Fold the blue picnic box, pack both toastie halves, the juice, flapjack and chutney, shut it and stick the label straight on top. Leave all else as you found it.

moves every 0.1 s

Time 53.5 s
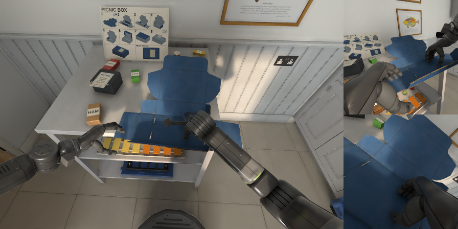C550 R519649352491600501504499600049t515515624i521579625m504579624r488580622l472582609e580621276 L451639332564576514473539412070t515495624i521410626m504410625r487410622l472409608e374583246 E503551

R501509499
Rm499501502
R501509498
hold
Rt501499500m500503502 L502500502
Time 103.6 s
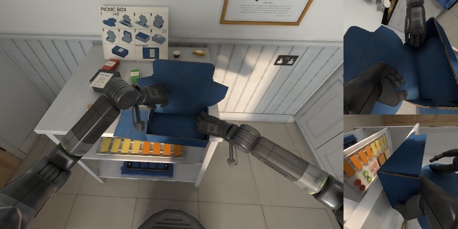C550 R540645359511562578401501513003t515538623i521556624m505557624r488557622l473556609e614605266 L489622364491590544407509464014t515468624i521439626m504439625r488438621l472436609e419612288 E503551

R499499502501496500500
R500499502
R500499502501497501500
R500499502500497501500
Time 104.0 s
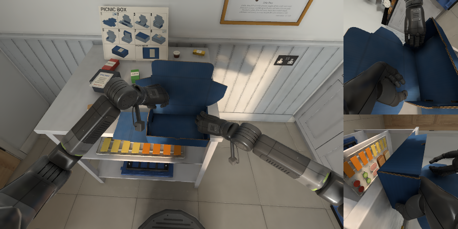C550 R540645360508562578400501509003t515538623i521556624m505557624r488557622l473556609e616603268 L489622364491590544407509464014t515468624i521439626m504439625r488438621l472436609e419612288 E503551

hold
hold
hold
R499498499500500500500t503528486i499484493m500494497r500496498l501499500 L493497487498494493500t500503500i500498500m500497500r500498500l500498500
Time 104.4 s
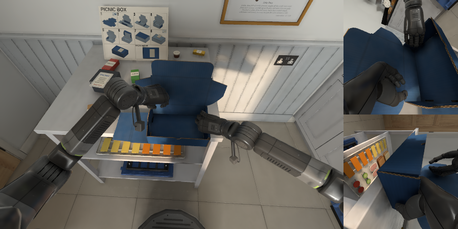C550 R540645360506562578400500507003t515538623i521556624m505557624r488557621l473556609e616601269 L489622364492590544407509464014t515468624i521439626m504438625r488438621l472436609e419612288 E503551

R499496498498500500500t501510496i500495498m500498499r500499500 L486496474496488487500t500508500i500492500m500492500r500492500l500492500
R499491497494500501500t500499500i500501500m500501500r500501500l500501500 L480496466494485483500t500513500i500487500m500487500r500489500l500489500
R499485497490500501500i499502500r500501500l499501500 L479497466494485483500t500517500i500484500m500484500r500485500l500485500e486517456
R499477499484500502500t500499500i499502500m500502500r500502500l499502500 L477498468495485483500t500518500i500483500m500483500r500483500l500482500
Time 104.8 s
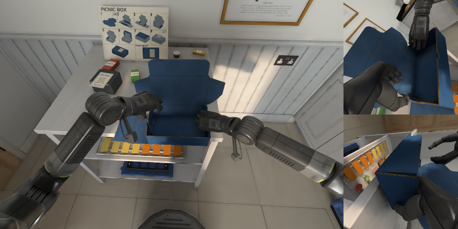C550 R540642360506569572400501507008t514534624i521557625m505558624r488558622l473558609e618598272 L483621351505593537420526445045t515483624i521423626m504423626r488423621l472421610e413618275 E503551

R500470500479500502500t500499499i500503500m500503500r500503500l499502500 L475499468495485482500t500518500i500482500m500483500r500481500l501486499
R500464500477500502500t500495499i500506500m500506500r500507500l500506500 L471501469494485483500t500515500i500486500m500486500r500485500l501490498
R499464498477501503500t500489501i500510501m500510501r500510500l500510500 L468503470494485483500l500493497
R493473498480506505500t501491501m499508501l500509500 L463505472494485483500
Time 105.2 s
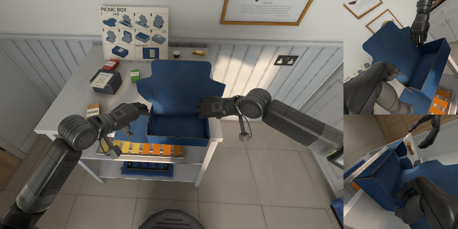C550 R540630358504588548400500509024t514527624i521566625m505566624r488567622l473566609e618587282 L472622339520592533441538428079t515500624i521407626m504406626r487406621l473408608e407621253 E503551

R487485498484512506500l500508500 L460507474494485483500t500501500
R482497498488517507500i500502500 L457510476494485483500e489491436
R481502499490520508500 L454513478495485483500e493488438
R480505498491521508500 L452517482495485483500e493484443
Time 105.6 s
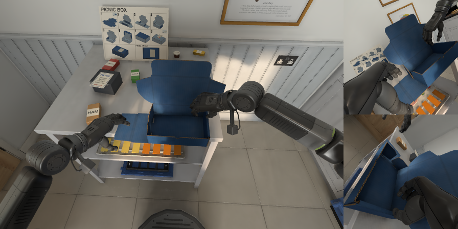C550 R534628358504594533404494528030t515524624i521569625m504569625r488569622l473572609e614588287 L457625330534589532464543417080t515501625i521406626m504406626r487406621l473408608e402618228 E503551

R480505498492521508500 L450521486495486484500e493481452
R480505499492521508500 L450526490494486485500
R481506499492521508500 L452530495495487486500
R481507498492521509500 L458537501495488486500
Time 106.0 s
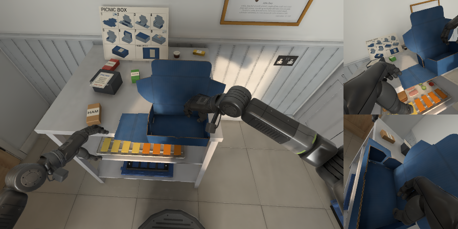C550 R526631357501598521417489555030t515524624i521569625m504569625r488569622l473572609e608595288 L438635326546582533490542410080t515501625i521406626m504406626r487406621l473408608e400610213 E503551

R482507498492521509500 L465542506496489487500
R483509497491521508500 L479548510496490488500
R485510496491521508500 L493551513497490490500
R486511495492520508500 L510551514497491491500
